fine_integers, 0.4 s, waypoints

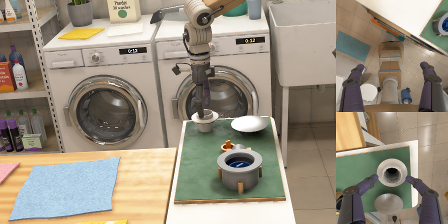R 332 -644 85, 1 0 -100, -65 -76 0, 63, tips 0 -40 146, 0 40 147. L 283 -29 292, 0 0 -100, 0 -100 0, 126, tips 0 75 146, 0 -74 147. Base. Camera 934 606 711, -33 -85 -41, -91 40 -11
33202,-64378,8516,-29443,10897,-93,6336,0,-4015,14648,0,3981,14656,28282,-2931,29242,-31399,3,31,12610,0,7457,14601,0,-7409,14653,0,0,0

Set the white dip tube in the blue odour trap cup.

33202,-64378,7116,-29454,10897,-104,6369,0,-4040,14650,0,4014,14658,28255,-2926,29238,-31408,1,18,12610,0,7458,14600,0,-7410,14652,18,-3,9
